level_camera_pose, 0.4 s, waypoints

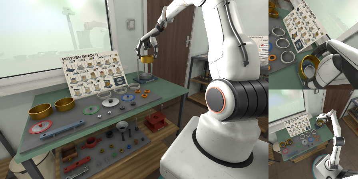R 90 169 931, 0 100 -1, -92 0 38, 94, tips 21 10 177, 34 125 178, 9 126 178, -14 60 80, -31 60 73. Base. Camera 392, -2 43 90, 100 6 0
R523542483500600499408500538094t500500500i500500500m500500500r500500500l500500500 B500500500

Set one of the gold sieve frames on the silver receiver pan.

R525556496501600499408501538079t501526498i499487500m500485498l501500500
